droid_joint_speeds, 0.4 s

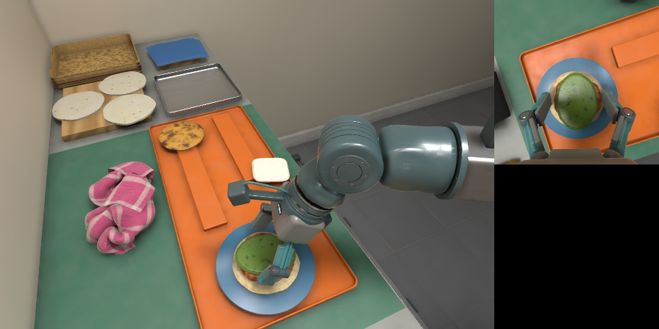R joints -55 86 43 38 9 -62 -20, 390 535 53, 13 41 -90, 95 -30 0, 85. Torso joints 630. Camera 169 643 498, 66 -26 -71, -38 -92 -2

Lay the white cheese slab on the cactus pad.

[0.21, 0.09, 0.007, 0.007, 0.07, -0.14, -0.19, 0.07, 0.000]
